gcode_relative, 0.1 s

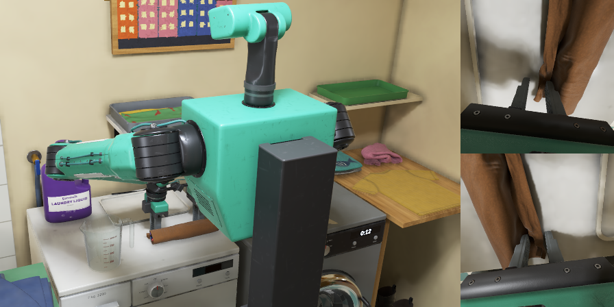R 547 -97 20, -1 3 -100, 100 0 -1, 27. L 548 66 21, 1 3 -100, -100 2 -1, 27. Base. Camera -1005 691 991, 80 -47 -38, -49 -87 5

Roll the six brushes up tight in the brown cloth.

T1 G91 G1 X2.4 Y0.0 Z0.4 A0.2 B-0.1 C0.0 S35.0
T2 G91 G1 X2.5 Y0.2 Z0.1 A0.0 B0.0 C0.0 S35.1
